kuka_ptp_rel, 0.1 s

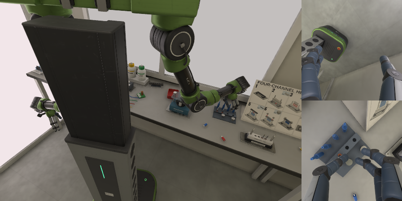R joints 53 23 75 31 -86 85, 459 -668 944, 2 -30 -95, -79 -59 17, 20, tips 0 -15 145, 12 30 146, -12 14 146. L joints 80 -1 77 33 -66 122, 196 548 764, -4 -24 -97, 87 47 -15, 126, tips 0 75 145, 12 -74 147, -12 -74 147. Torso joints 744. Base. Camera -487 -251 1663, 77 13 -63, 19 -98 4

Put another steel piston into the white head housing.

R: PTP_REL {A1 -0.38, A2 0.47, A3 -0.87, A4 0.62, A5 -0.31, A6 -0.18}
